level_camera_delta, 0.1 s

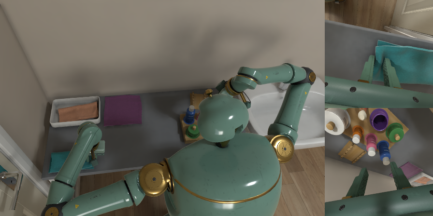R 267 775 655, -34 91 23, -56 0 -83, 48. L -254 980 469, -14 99 -2, -98 -14 -13, 20. Base. Camera 996, 5 79 62, 100 -6 0

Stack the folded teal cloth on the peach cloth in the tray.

R500500500 L497502499500500500499 B500500500
